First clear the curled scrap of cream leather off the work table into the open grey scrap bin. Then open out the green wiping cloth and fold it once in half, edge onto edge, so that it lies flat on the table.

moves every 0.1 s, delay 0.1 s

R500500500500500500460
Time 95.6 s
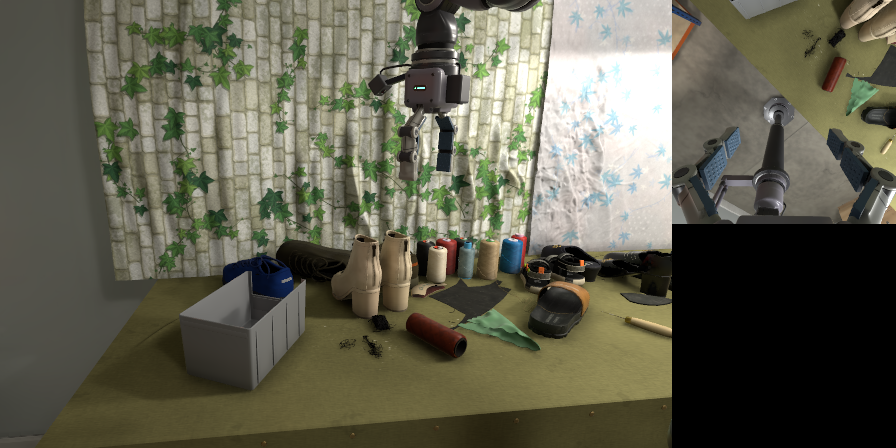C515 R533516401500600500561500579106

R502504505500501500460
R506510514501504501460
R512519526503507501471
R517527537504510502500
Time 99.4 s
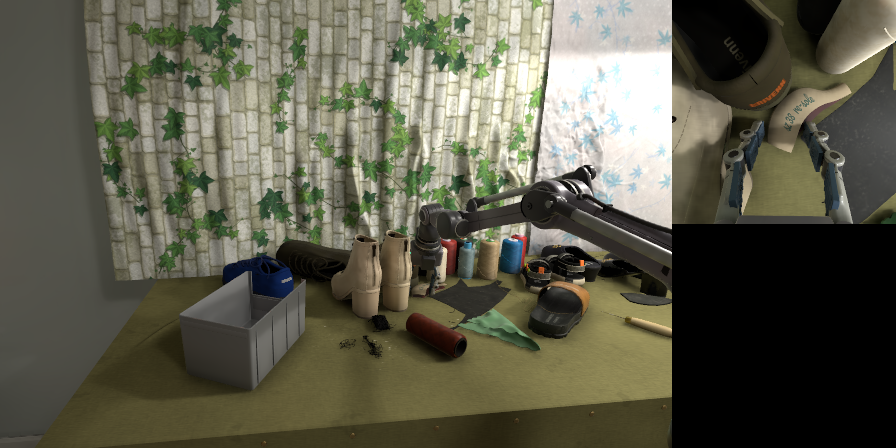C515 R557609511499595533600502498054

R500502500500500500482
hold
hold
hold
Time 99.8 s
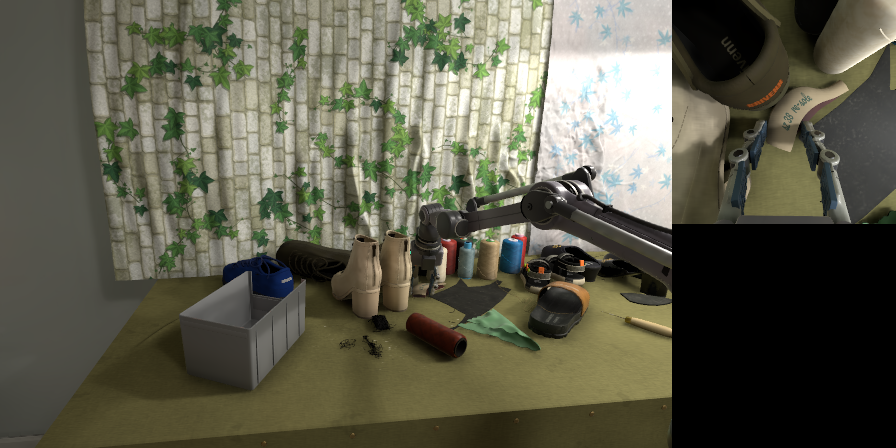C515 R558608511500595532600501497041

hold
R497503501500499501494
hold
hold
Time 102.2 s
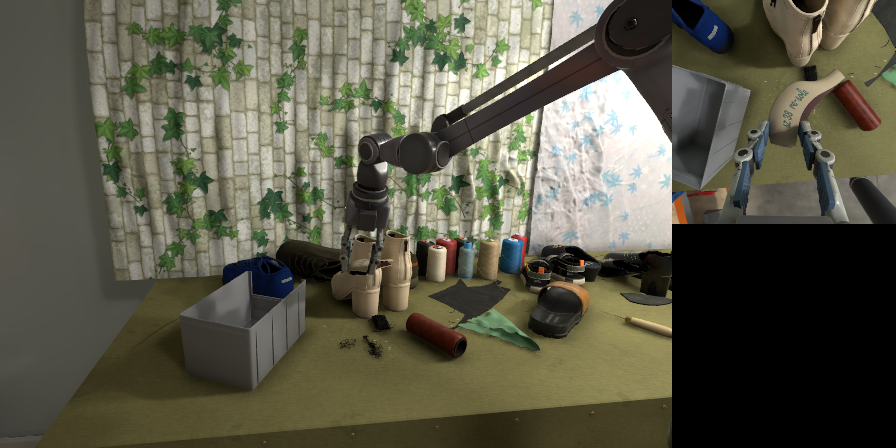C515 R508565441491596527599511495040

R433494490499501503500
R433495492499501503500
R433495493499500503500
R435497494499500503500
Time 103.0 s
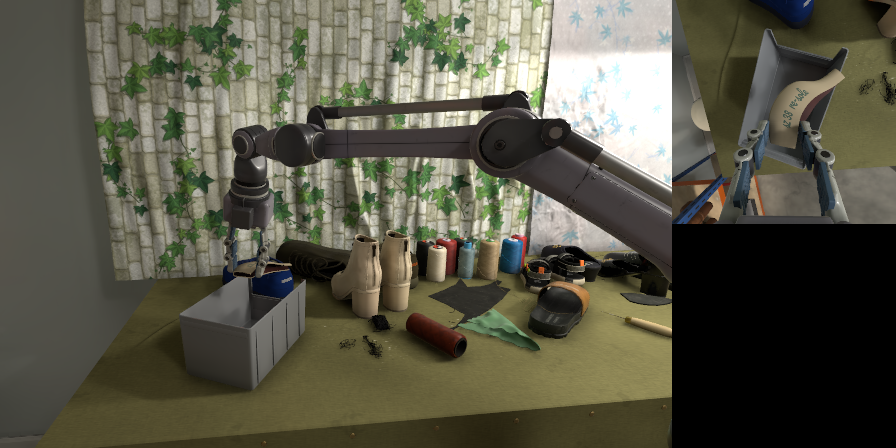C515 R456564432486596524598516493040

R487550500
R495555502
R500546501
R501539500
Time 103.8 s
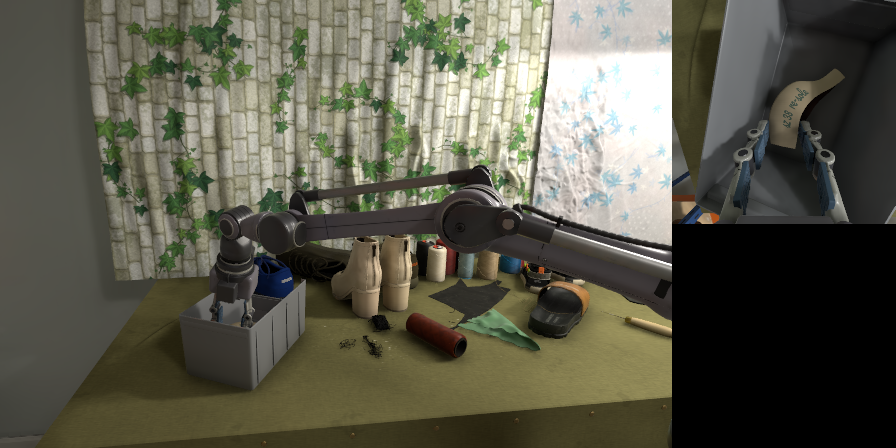C515 R449598432484596523598518493040

R500506500
hold
hold
R500500500500500500514
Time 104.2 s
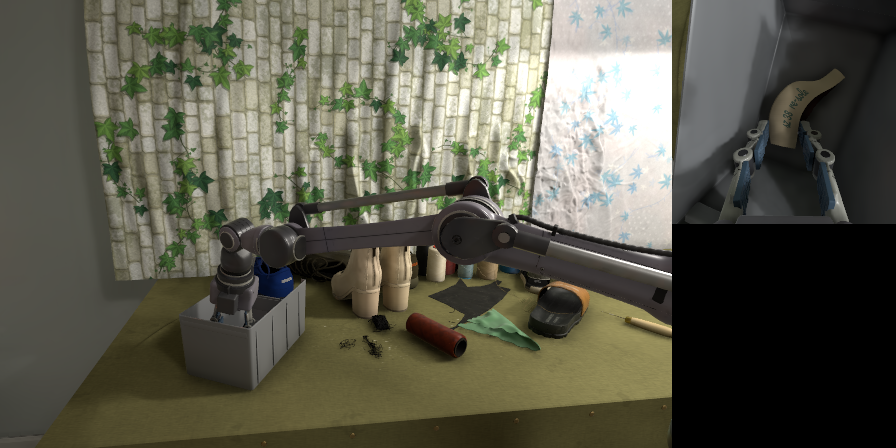C515 R449602432484596523598518493040

hold
hold
hold
hold
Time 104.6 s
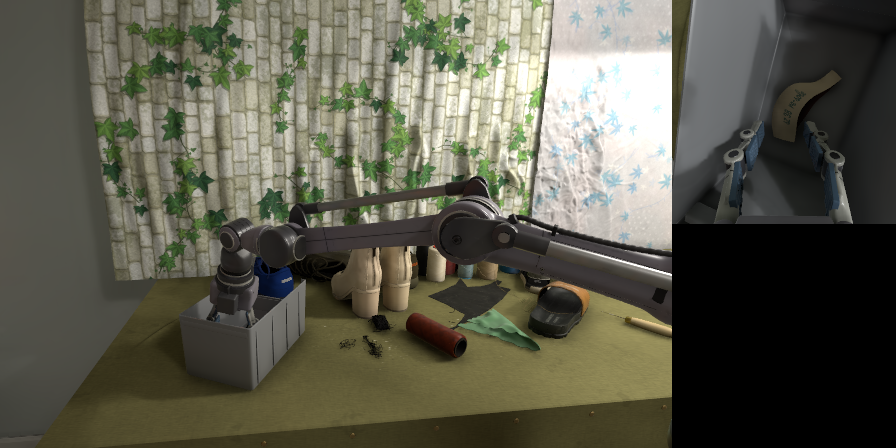C515 R449602432484596523598518493054

hold
R500496500
R501486500
R501473500
R502458500
R507449501500499498500
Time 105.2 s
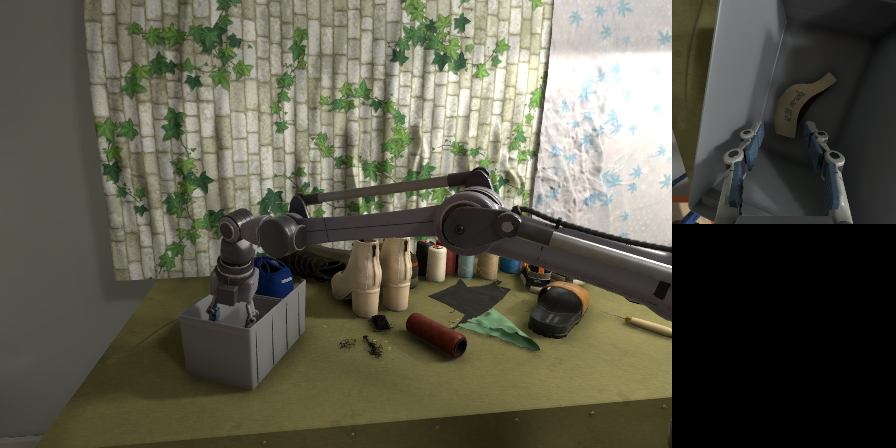C515 R449596432484596523598518493054

R520447504499498494500
R534449507499496490500
R549458510498493486500
R558468511497491483500
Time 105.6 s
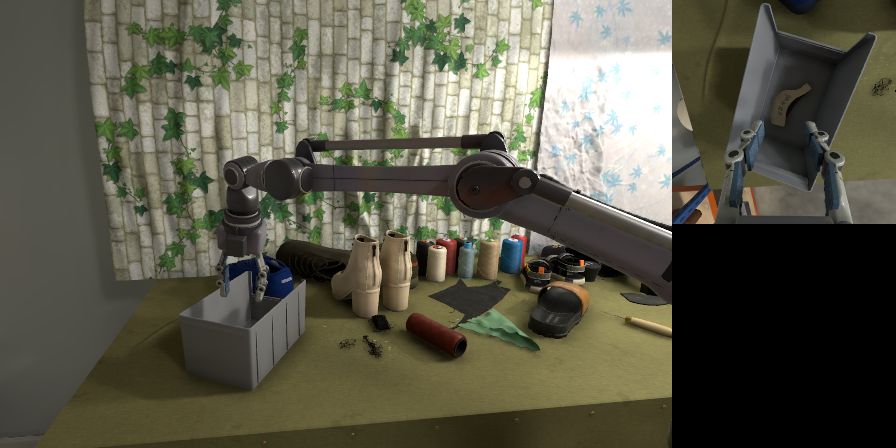C515 R458573433491597522599510496054

R565477513497492483500
R568486512498494485500
R569497510498496490500
R568505508499497493500
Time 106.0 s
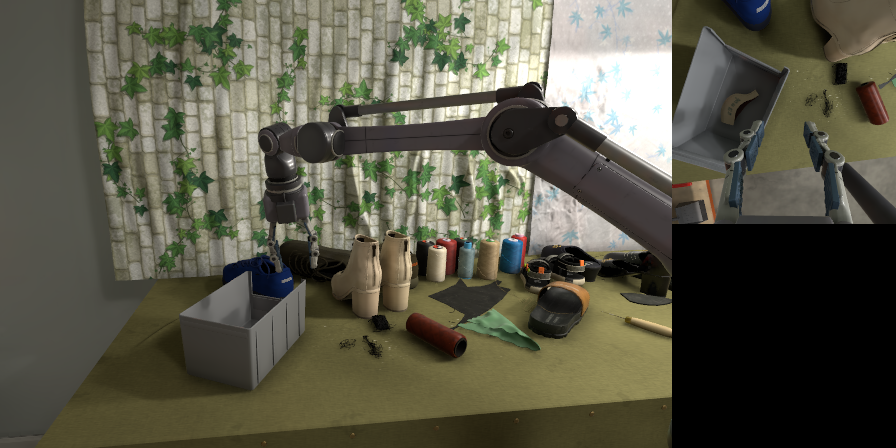C515 R484563440512597519599487507054

R570511509499498494500
R569513508499498495500
R568513508499498495500
R569513508499498495500
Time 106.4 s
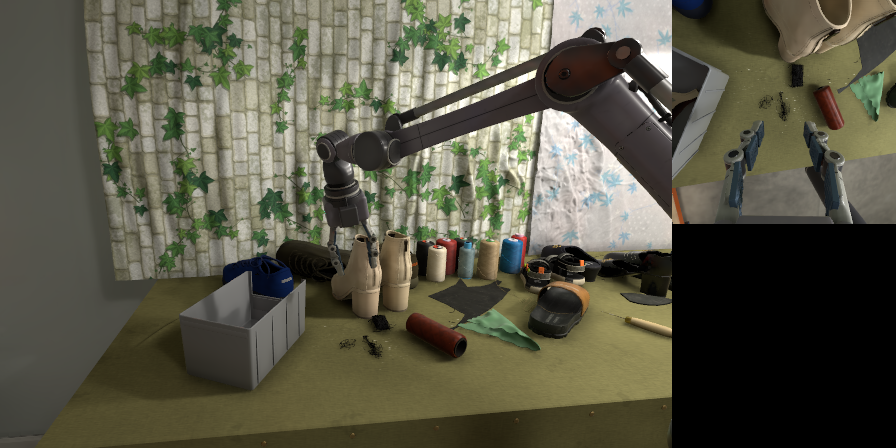C515 R513566444519596519597479511054

R568513508499498495500
R567513508499498495500
R568514508499498494500
R567516506499498494500
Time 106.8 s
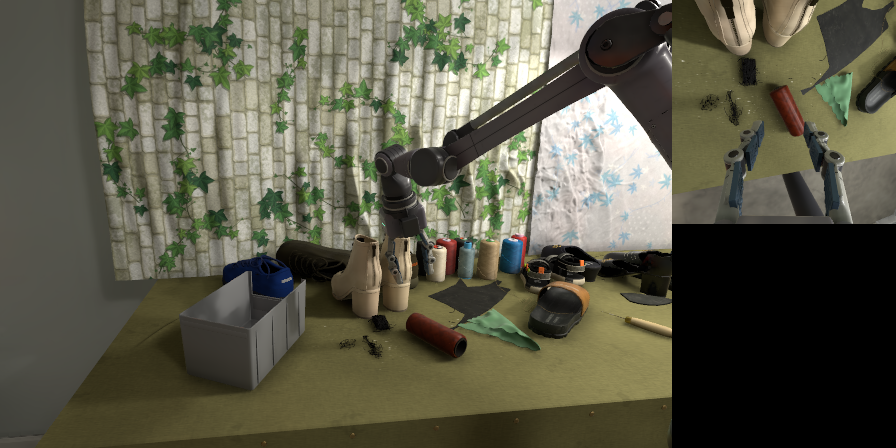C515 R543572449525595518595472515054

R562521501499497492500
R556527495498495488500
R543530491498493483500
R530528489497492482500
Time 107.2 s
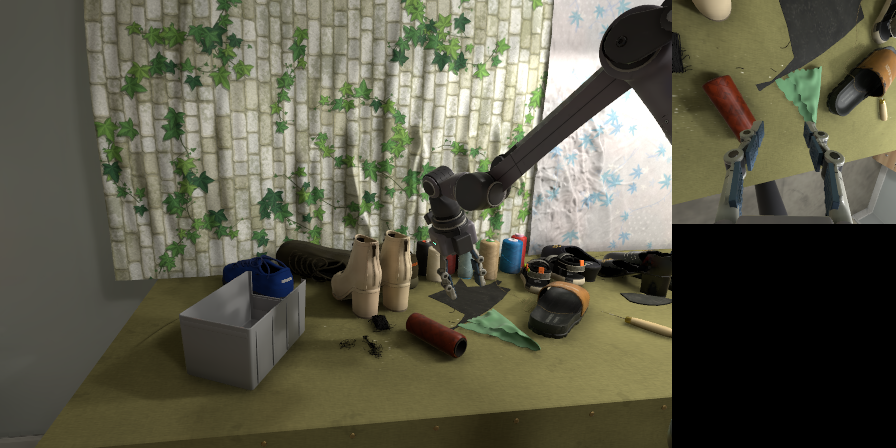C515 R570581450535592519590461520054

R518522489497493485500
R511515492498495489500
R504508496
hold
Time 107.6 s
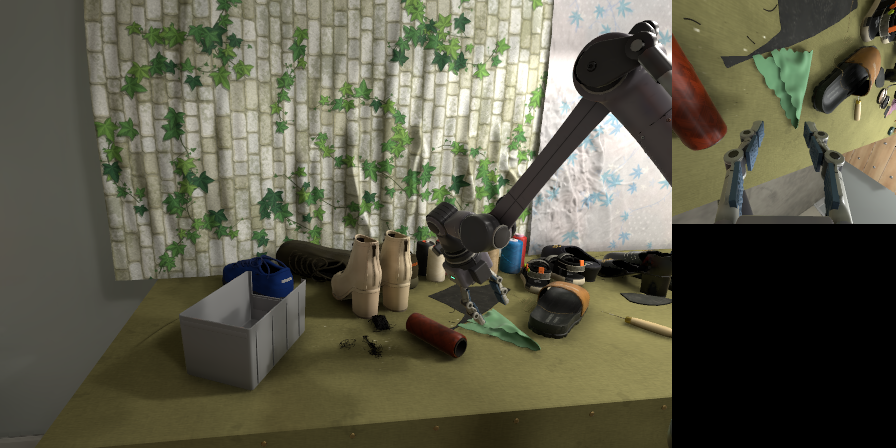C515 R580591446552583521577444530054

hold
hold
hold
R506507504500500500476
R512514508
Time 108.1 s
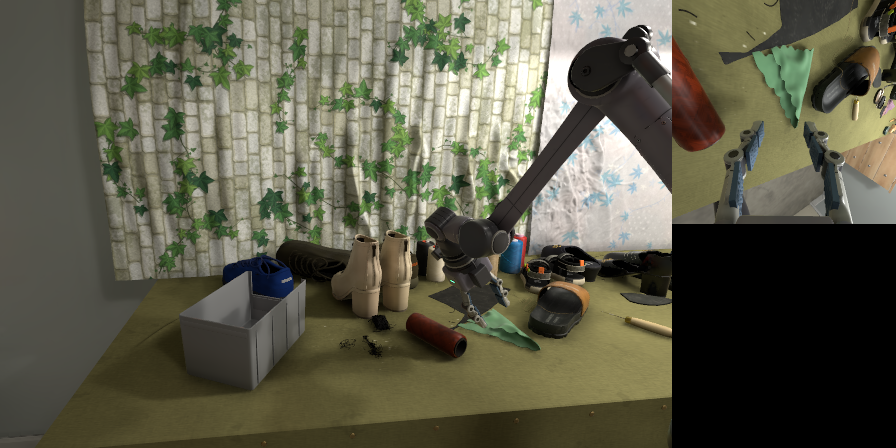C515 R580592446553582521576443530054

R518520512
R520522513
R520521512500499500500
R518518511
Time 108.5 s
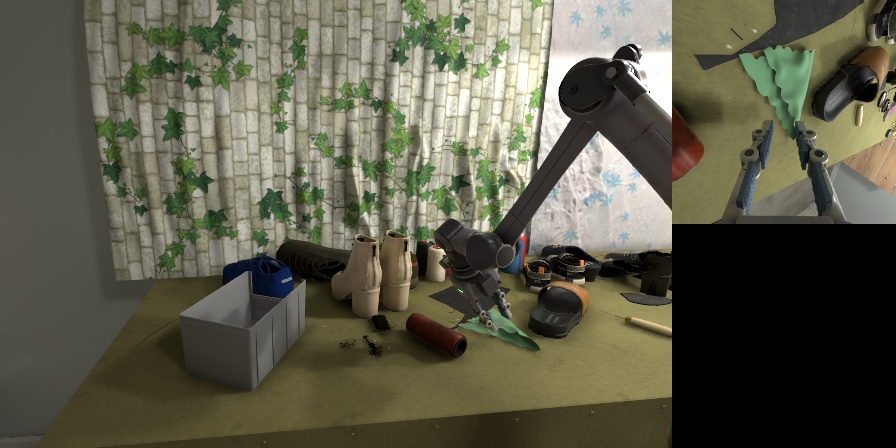C515 R586599451553582521576443530030

R515512508
R512506506
R511503504
R509502503
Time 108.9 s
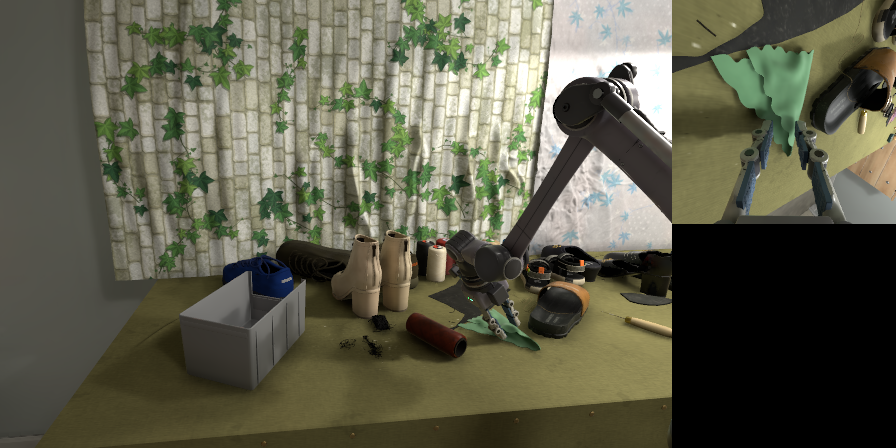C515 R593605455553582522576443531030

R506501502
hold
hold
hold
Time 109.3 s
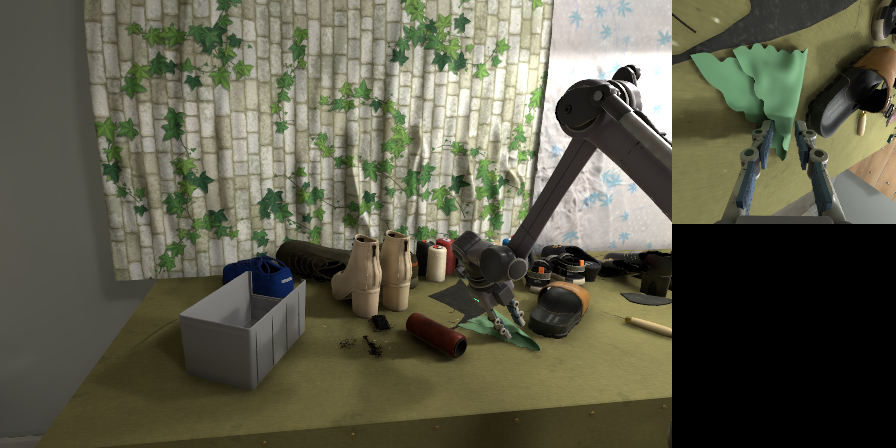C515 R596605456553582522576443531030

R500500500500500500470
hold
hold
hold
hold
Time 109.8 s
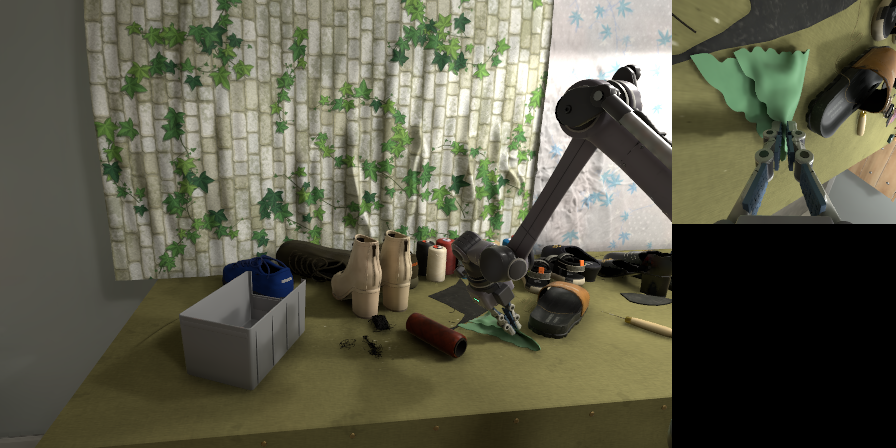C515 R596605456553582522576443531004

hold
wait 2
R498493499499503505500
R496486497498507510500
R495478495496512516500
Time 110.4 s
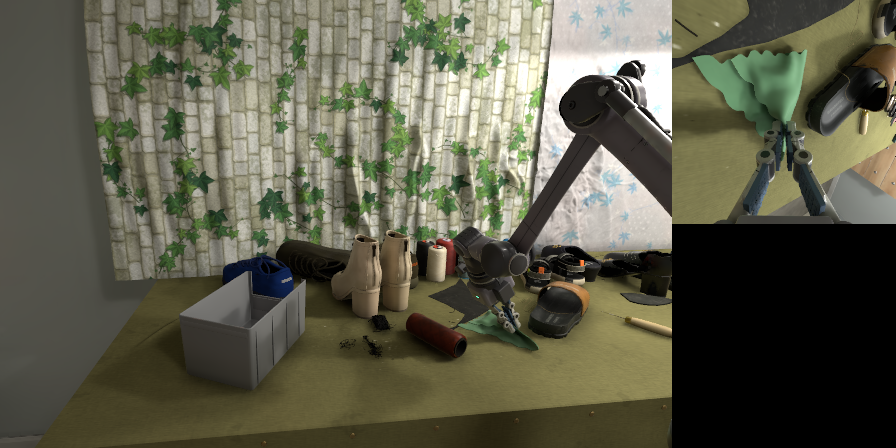C515 R595603456550585519580447529004

R493473494496515520500
R490471492497518522500
R487474490498520521500
R485477487499522520500
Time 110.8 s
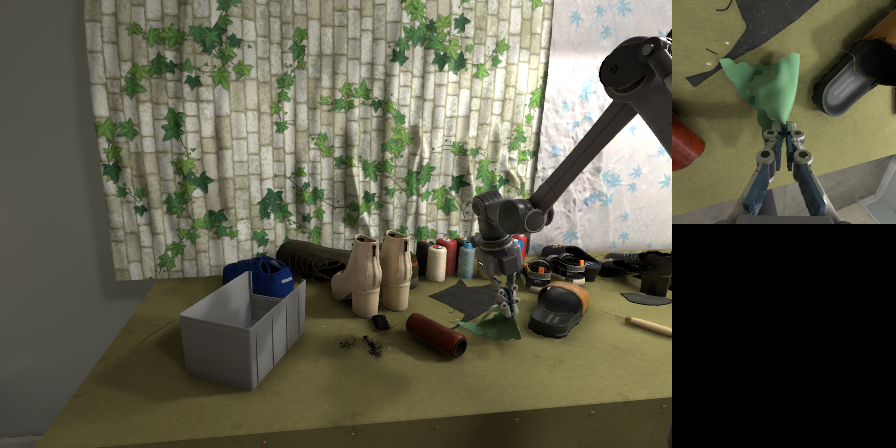C515 R592592453526596504596473511003

R484483485501524517500
R487490483503525516500
R493498483503526515500
R501507483504526514500
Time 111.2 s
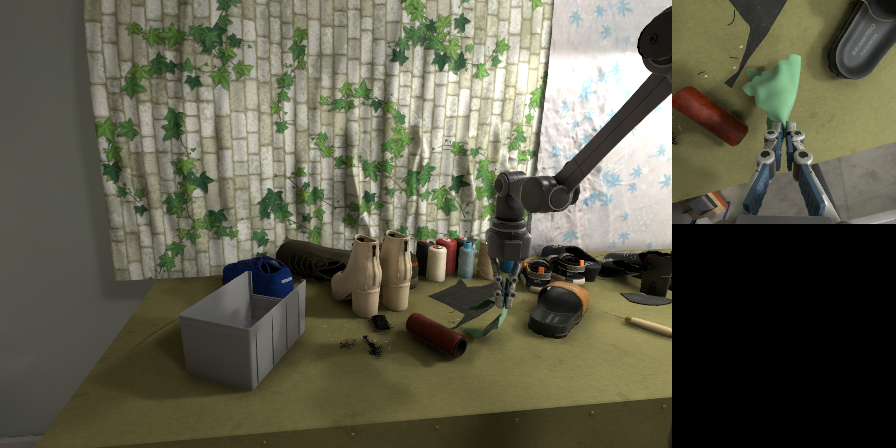C515 R586586446501600501597499476003

R508514484505526513500
R512517484505526513500
R512519485505525512500
R511520487503522508500
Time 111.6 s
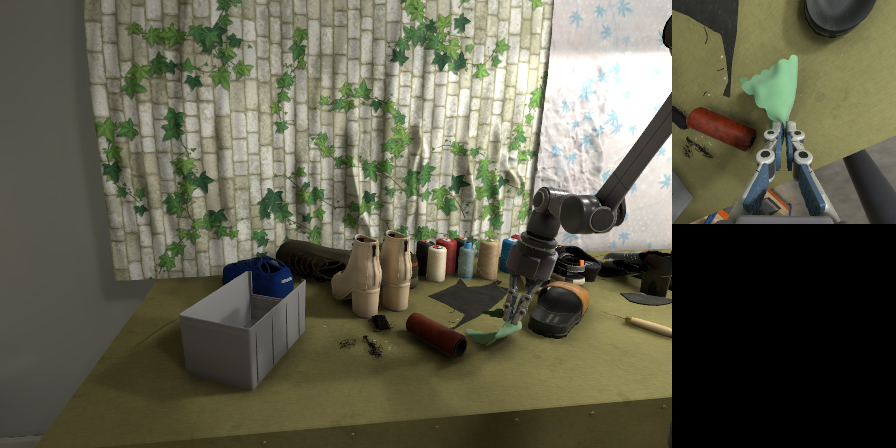C515 R590592439483598510579519442003

R510520489501520505500
R508521490499519503500
R508521490499518503500
R507519491499515502500
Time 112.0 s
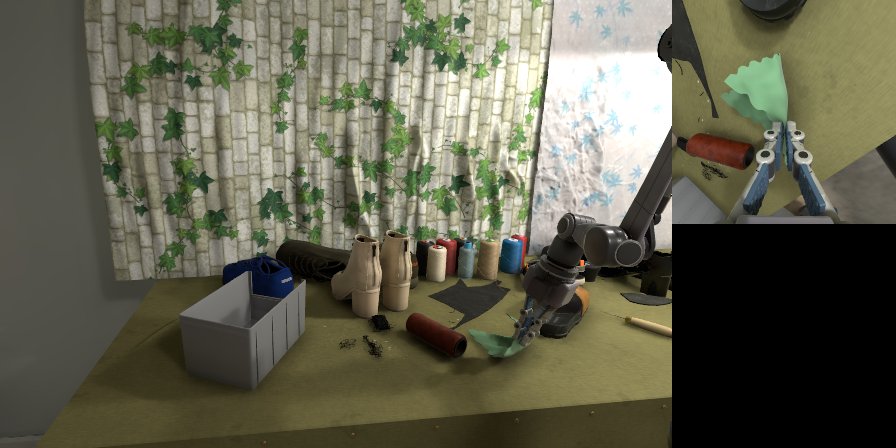C515 R594601434480596517556526421003

R505515494499512501500
R503508497499507501500
hold
hold
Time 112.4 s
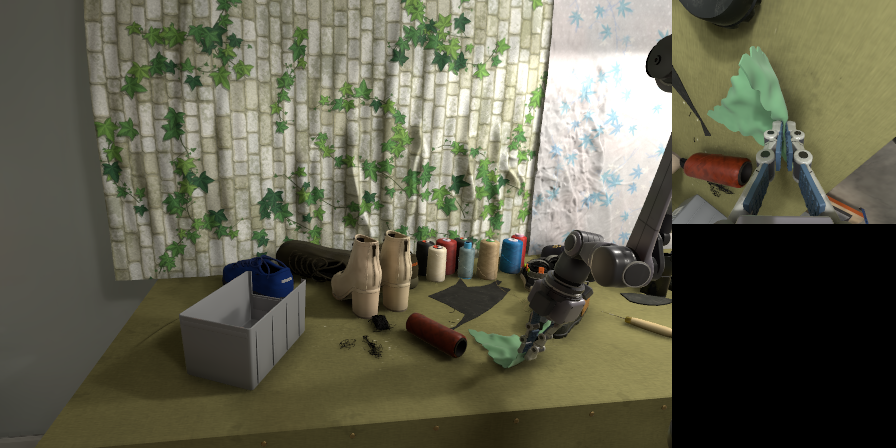C515 R596606432480596519544526414003

R500500500
hold
R500500500500500500525
hold
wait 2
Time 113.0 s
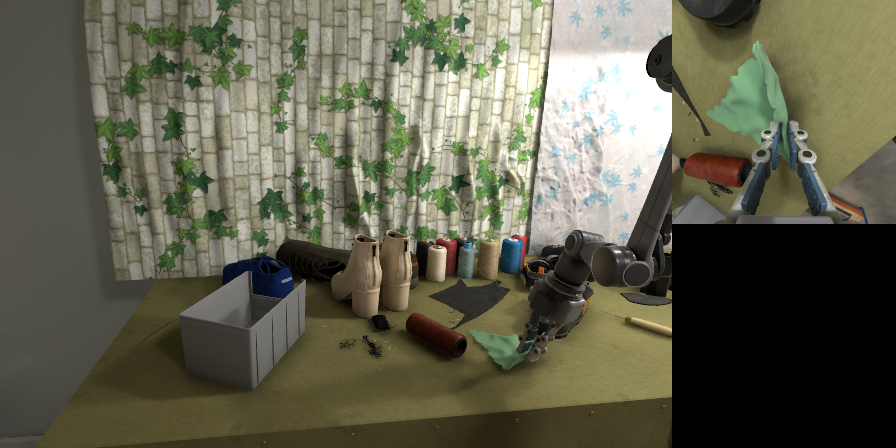C515 R596606432480596519544526414019

R500499500
R501493498500499499500
R504485496499497498500
R510478496498493497500
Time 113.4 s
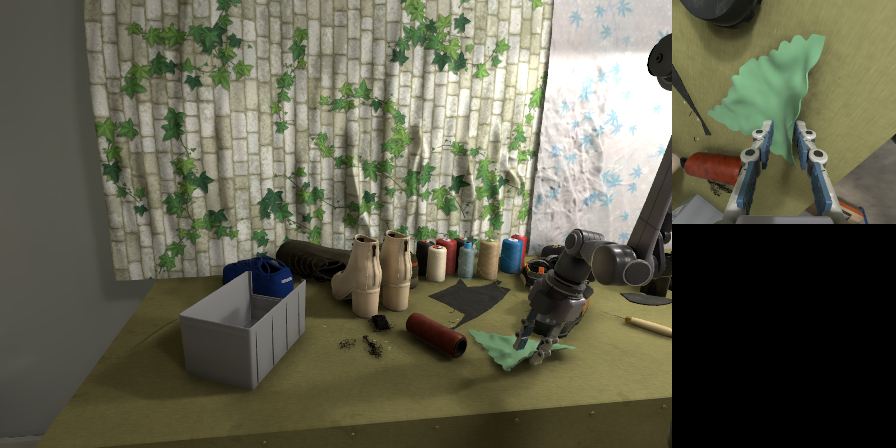C515 R596605432480596519544526414028

R517475499497488495500
R525482503495482492500
R532493509494477490500
R535499512494476490500
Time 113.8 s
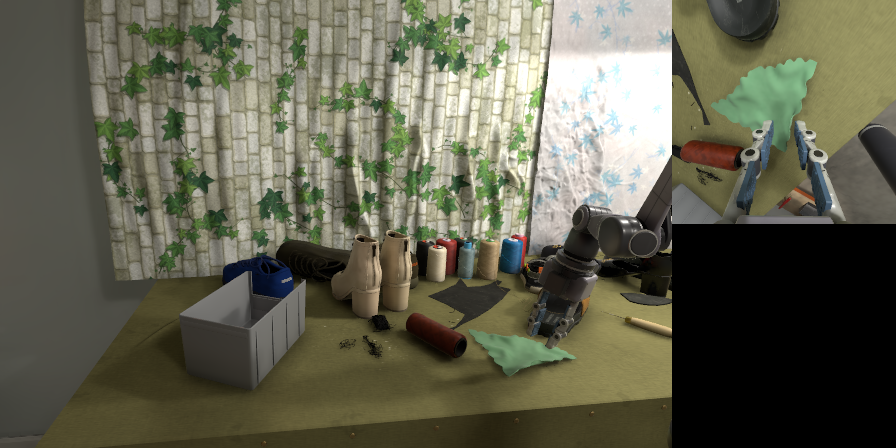C515 R603596432486598511560518422028

R533501511495477490500
R526501508496482492500
R518501506497488494500
R510500503498494497500
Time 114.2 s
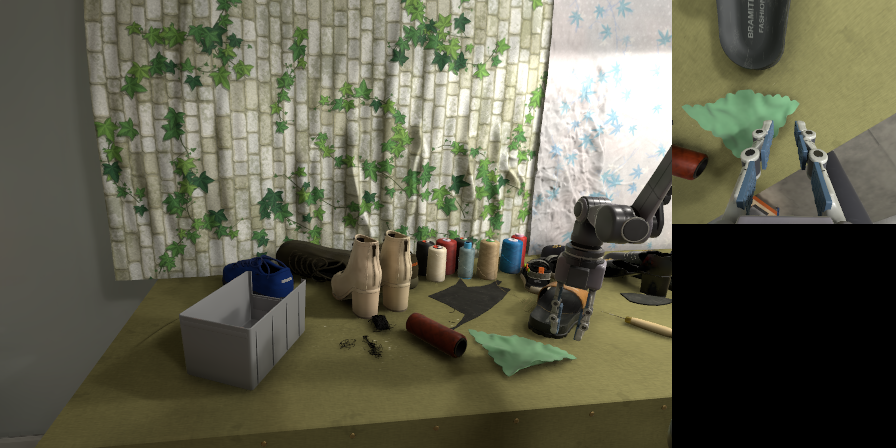C515 R616596437497600501583503445028

hold
hold
hold
R499510499501500500512
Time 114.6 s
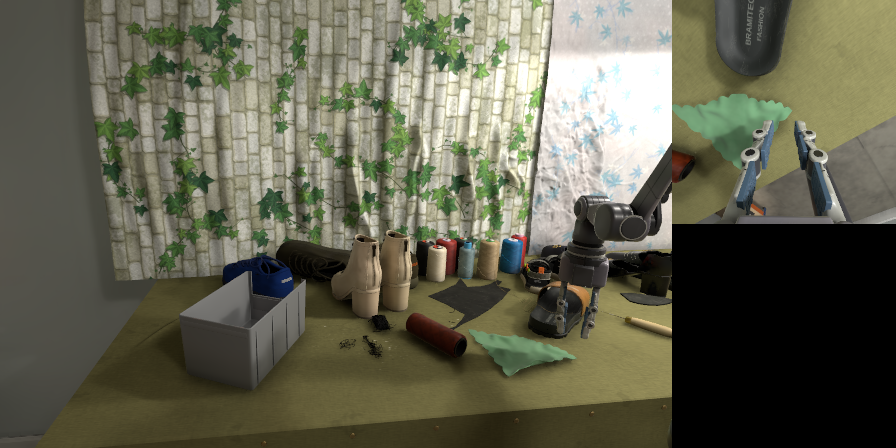C515 R619596437500600500586500449028

R498519499500501500500
R498524499500502500500
R498524498
R499521499500501500500
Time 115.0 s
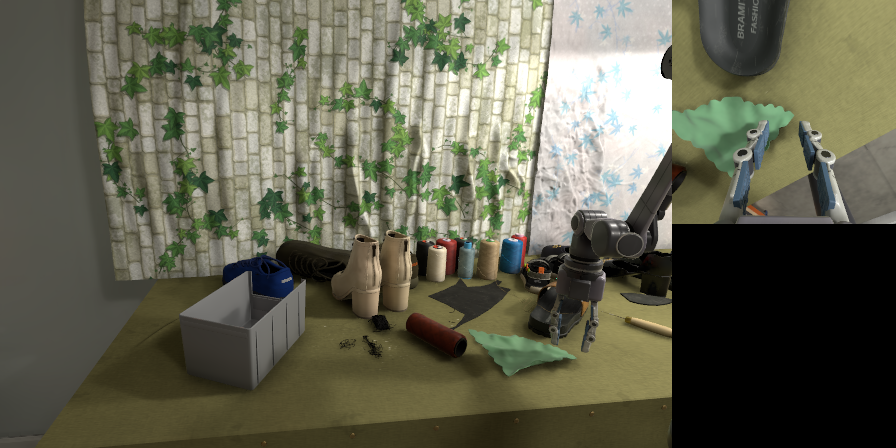C515 R618604437500600500585500448040

R500515500
R500508500
hold
hold
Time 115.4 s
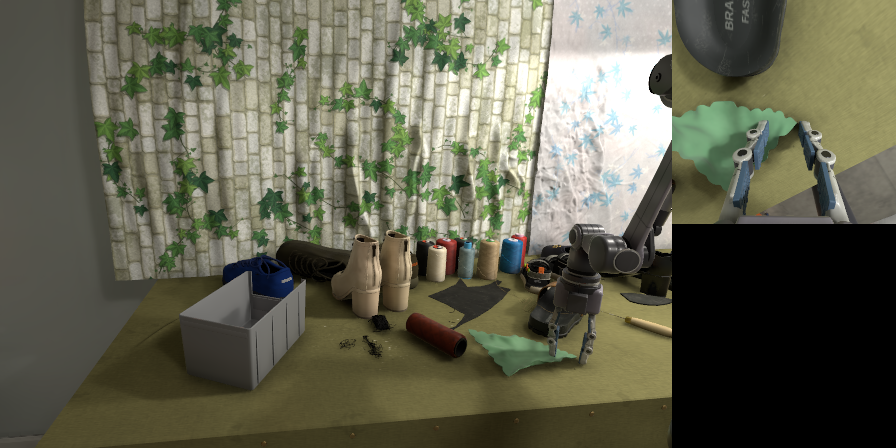C515 R618609437500600500585500448041

R500502499500500500460
R500503500
hold
hold
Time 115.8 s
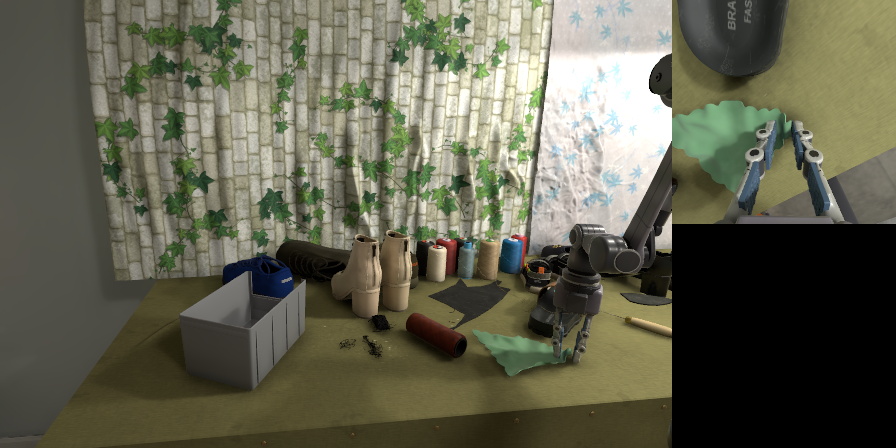C515 R617609437499600501585501448008

hold
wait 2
R498491501498500496500
R494480504496500493500
R486472510494500492500
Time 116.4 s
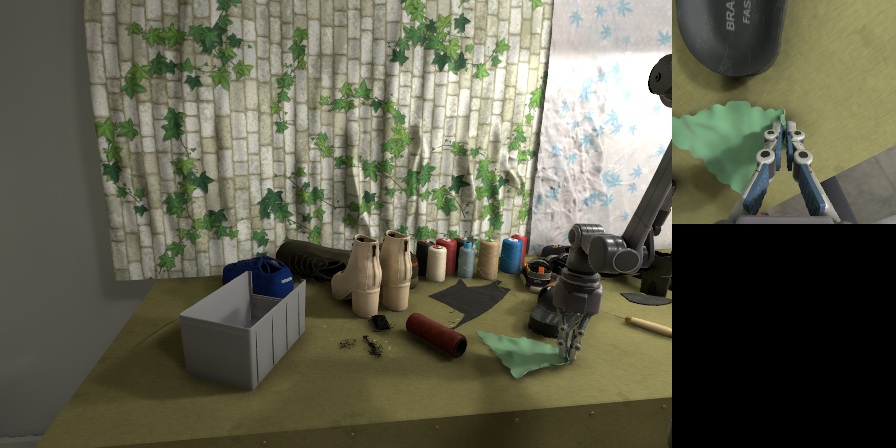C515 R617608437501600499585499448003

R479470515494500491500
R473475520494500491500
R469482523494500491500
R467490524494500492500
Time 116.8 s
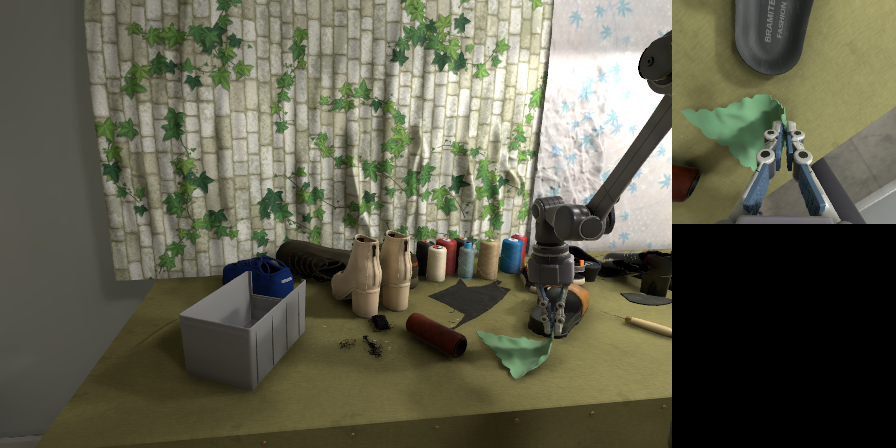C515 R609596443514599491584483448003

R465496524495500492500
R466505524495500492500
R468511523495500492500
R475514518495500493500
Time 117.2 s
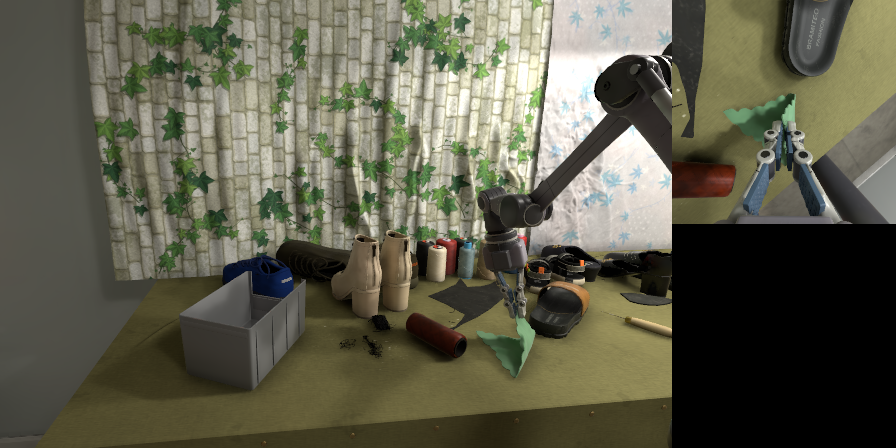C515 R594594452527595484581469450003

R483513512496500494500
R492509506
hold
R500500500
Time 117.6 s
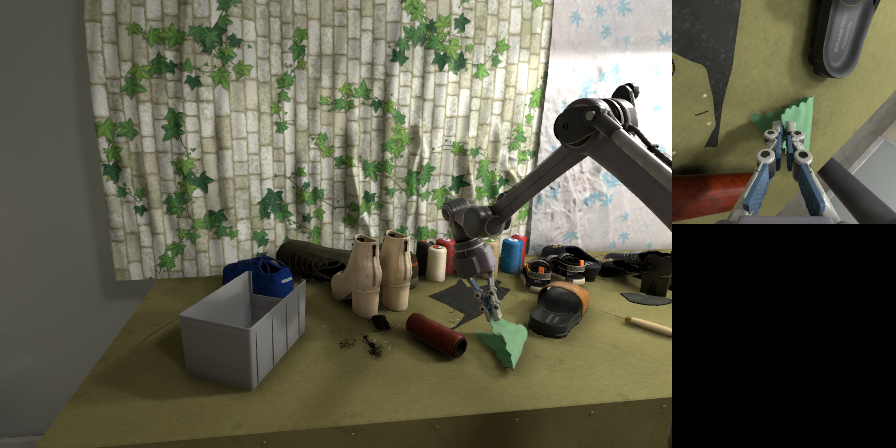C515 R586599458535591479578459452003

hold
R499501500
R497505502
R494510503
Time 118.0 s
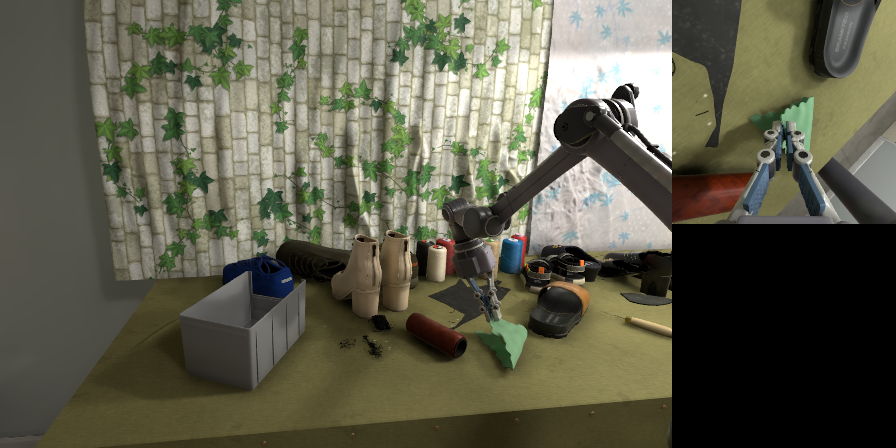C515 R586600458535591479578459452003

R492513504
R492513504
R493512503
R494511503
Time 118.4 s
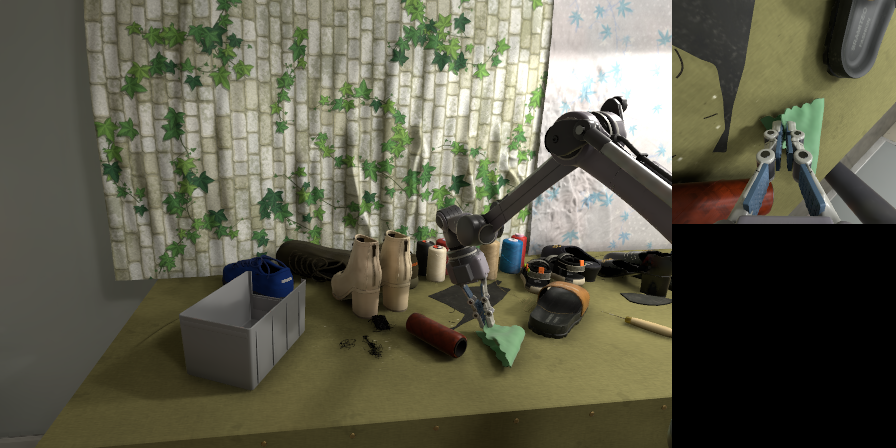C515 R583604459535591479578459452003

hold
R499502500
hold
R500500500
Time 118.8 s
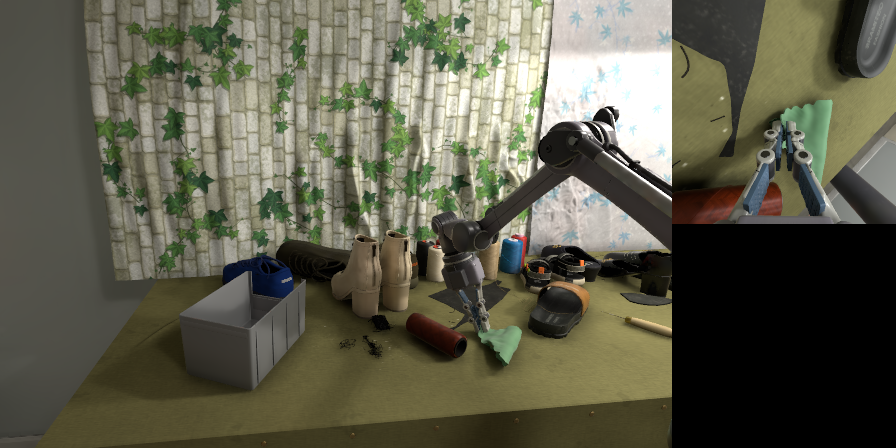C515 R581607460535591479578459452003

R500500500500500500519
hold
hold
hold
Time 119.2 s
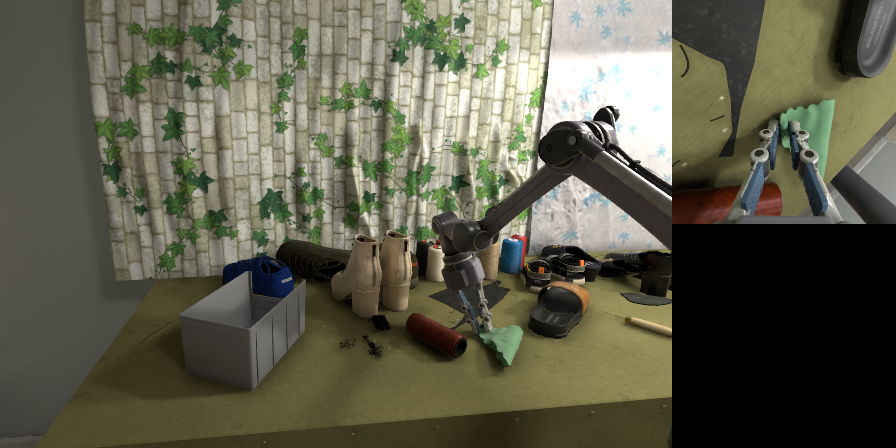C515 R581607460534591479578460452021

hold
hold
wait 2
R495490503
R491480506
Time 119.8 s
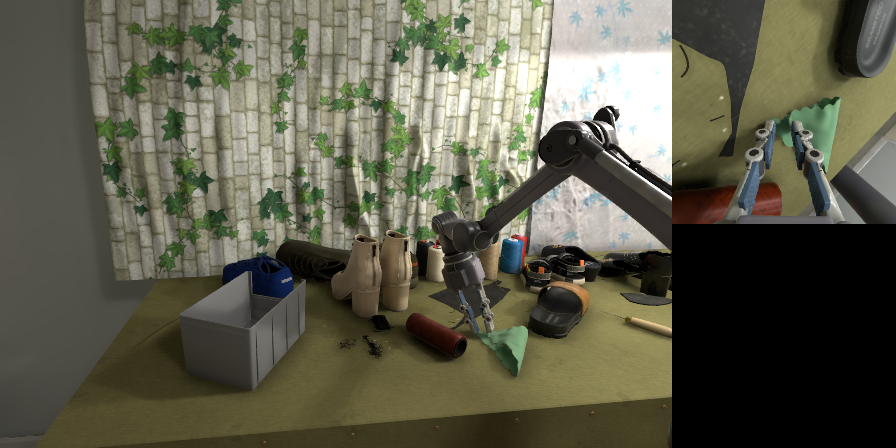C515 R581607460535591479578459452022

R488472507
R489471505500497501500
R498479497499485504500
R508491488498471508500
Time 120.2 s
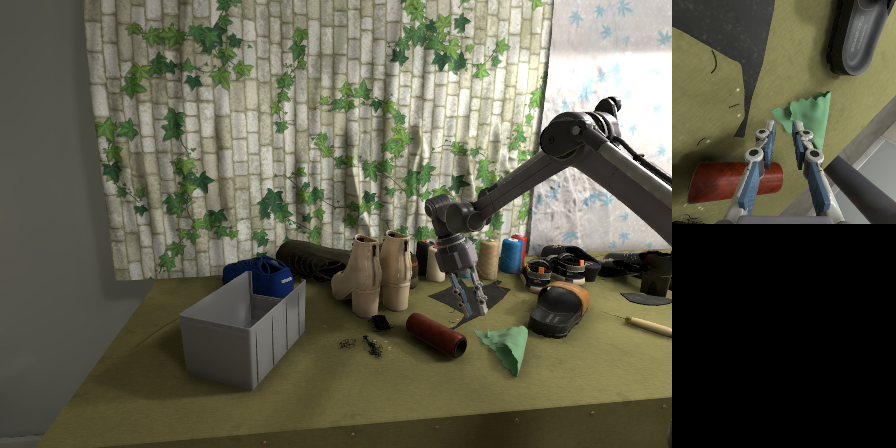C515 R576597462534592479579460453022

R515498480498463511500
R517501477498461512500
R518502476497461511500
R518501476497460511500
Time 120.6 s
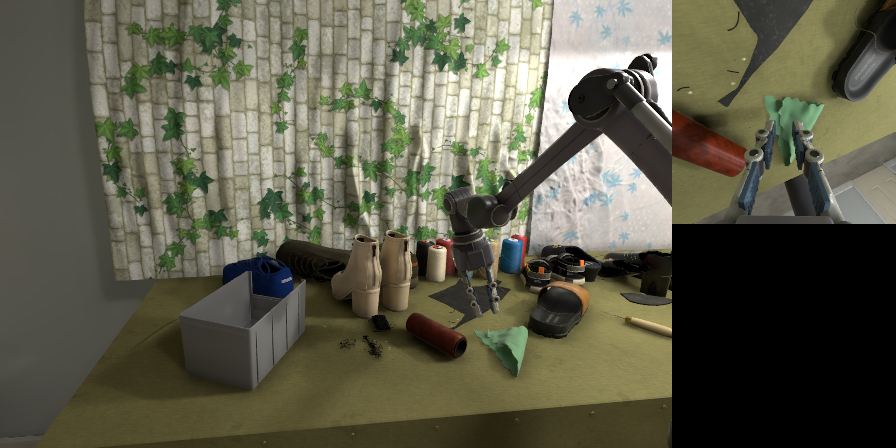C515 R582595455528596492596472498022

R518501475497460512500
R517501475497460512500
R516501476497462511500
R515501478498465510500
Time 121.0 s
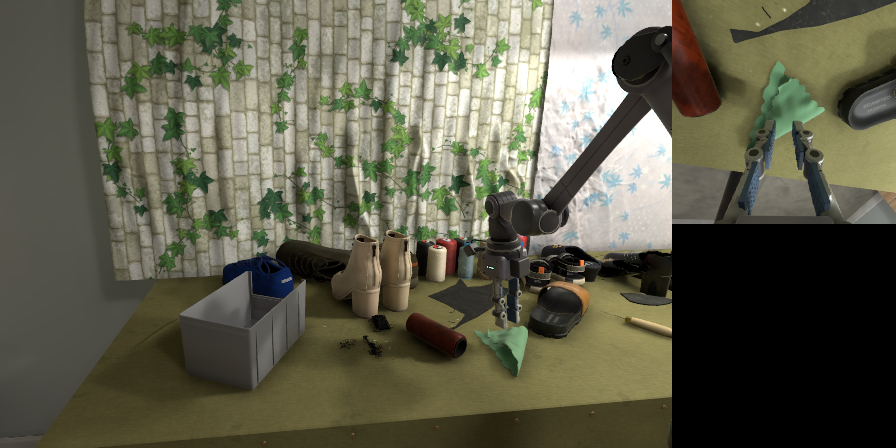C515 R590595445513599500584489554022

R512501483498472508500
R508501488499480506500
R504500494499489503500
hold
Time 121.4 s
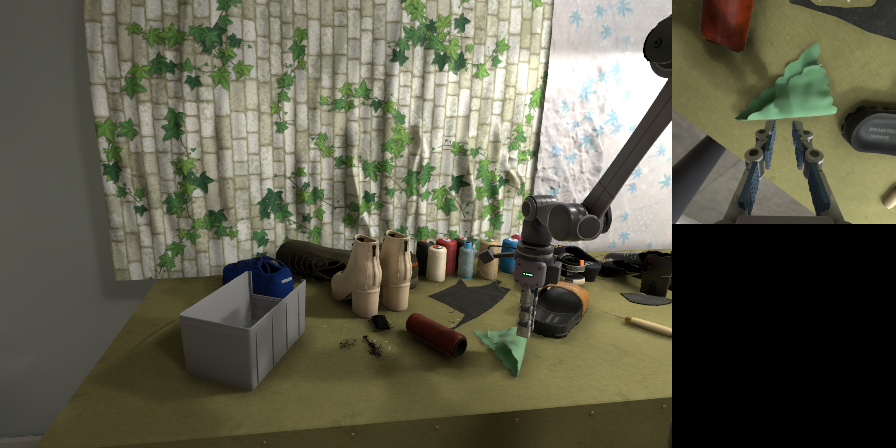C515 R595596437500600501555499584022

R500500500
hold
R500502501500500500540
R501508503500499500540
